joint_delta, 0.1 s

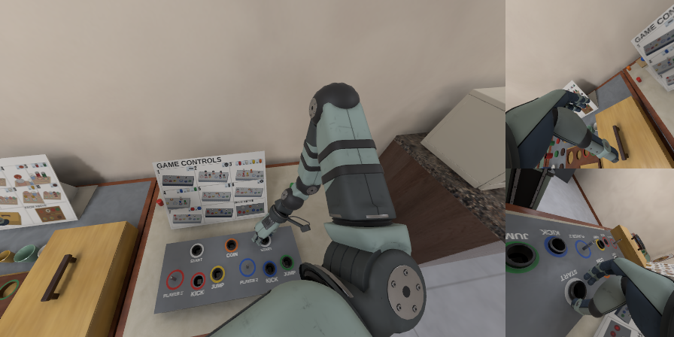R joints 123 23 -13 134 -32 -4 -120, 282 -182 885, 0 0 -100, -1 100 0, 37, tips 13 14 104, 19 64 106, 6 63 105, -8 37 47. L joints 161 67 55 119 81 -9 -41, 437 331 1196, 1 1 -100, -100 -1 -1, 81, tips 13 10 103, 18 -89 104, 3 -89 105, -11 -90 102. Torso joints 789. Base. Head -30 49. Camera 121 -37 1519, 57 -32 -76, -49 -87 0

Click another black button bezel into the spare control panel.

R500500500500500500500503t500499500i500502500m500502500r500498504 B500500500
